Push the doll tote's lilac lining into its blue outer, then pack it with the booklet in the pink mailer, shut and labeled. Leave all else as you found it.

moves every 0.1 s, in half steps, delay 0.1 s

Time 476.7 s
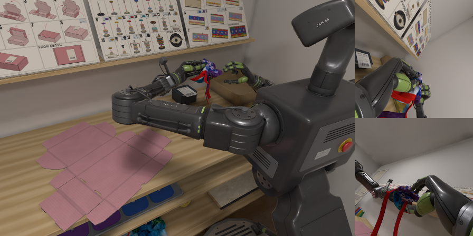C535 R558606487402517493483401499040t515519624i524574626m506574625r490540566l478539560e658649446 L530593486598483511511500401000t516459624i524449625m506451623r487445621l475442609e466587386

R496498529503496485500
R495500541502496480500
R492500546501496476500
R492500549502496475500
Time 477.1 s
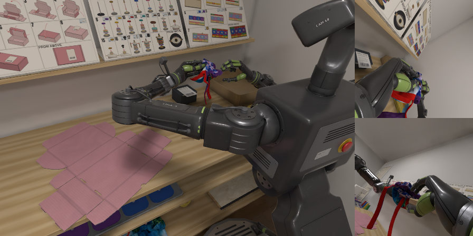C535 R556606493404527491473404497040t515519624i524574626m506574625r490540566l478539560e658644453 L530593486598483511511500401000t516459624i524449625m506451623r487445621l475442609e466587386

R493498548503496476500e498442554
R494498542503496476500e496446548
R496498532503498482500e491460533
R498498520501498489500
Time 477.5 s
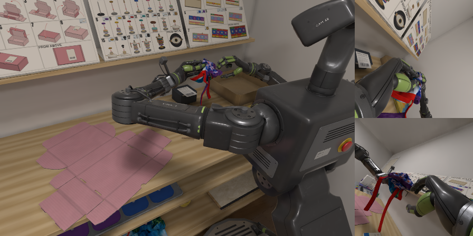C535 R555608504412546488454411494040t515519624i524574626m506574625r490540566l478539560e657631466 L530593486598483511511500401000t516459624i524449625m506451623r487445621l475442609e466587386

R499498508500500494500
hold
hold
hold
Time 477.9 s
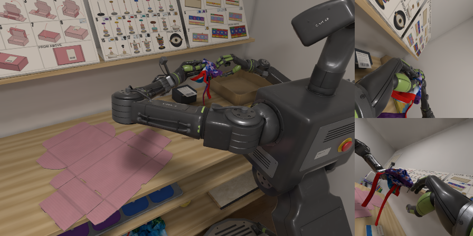C535 R554608506414550488451413493040t515519624i524574626m506574625r490540566l478539560e657629467 L530593486598483511511500401000t516459624i524449625m506451623r487445621l475442609e466587386

hold
hold
hold
hold
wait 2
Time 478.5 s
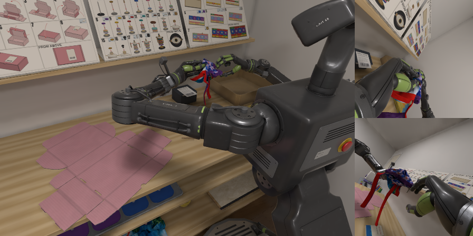C535 R554608506414550488451413493040t515519624i524574626m506574625r490540566l478539560e657629467 L530593486598483511511500401000t516459624i524449625m506451623r487445621l475442609e466587386

R502498490500504503500t500507500i500492500m500493500
R503496479501510507500t500512500i500488500m500488500
R504496465502518512500t500506500i500494500m500495500
R505496454503526516500t501512497i499494498m500495498r500500499l500500499
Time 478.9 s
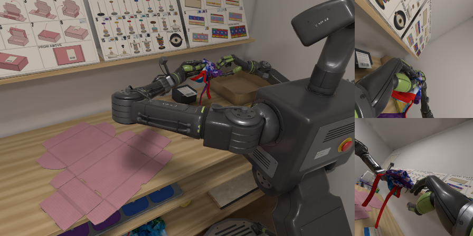C535 R554608503411546495454411497022t515528624i524565626m506565625r490540566l478539560e660633463 L530593486598483511511500401000t516459624i524449625m506451623r487445621l475442609e466587386

R506496445503530519500t500503500i500497500m500497500r499500500l501500500
R504496442503530519500t501509498i499494499m500494499r500500499l501500499
R504496442503530519500t502521492i498488496m500489496r500500497l500500498
R503496445501532520500t500503499i500497499m500498499r501500500l500499500
